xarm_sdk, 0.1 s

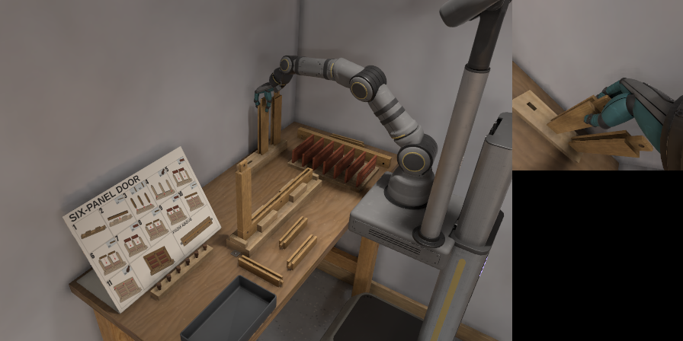R 656 -27 233, 0 0 -100, 100 6 0, 17, tips 13 24 105, 17 54 106, 4 53 105. Base. Camera -220 1212 979, 49 -67 -56, -81 -59 0
arm.set_servo_cartesian([655.7, -26.7, 232.8, -180.0, -0.1, 93.2])
arm.set_gripper_position(181)
arm.move_thumb(13.2, 23.7, 105.4)
arm.move_index(17.3, 53.6, 105.6)
arm.move_middle(3.9, 53.3, 105.5)
base.move(0.0, 0.0, 0.0)

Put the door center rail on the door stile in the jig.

arm.set_servo_cartesian([656.4, -27.0, 247.4, -180.1, 0.0, 93.2])
arm.set_gripper_position(23)
arm.move_thumb(13.6, 37.0, 101.7)
arm.move_index(17.0, 45.7, 103.2)
arm.move_middle(4.0, 48.0, 103.2)
base.move(0.0, -0.2, 0.0)
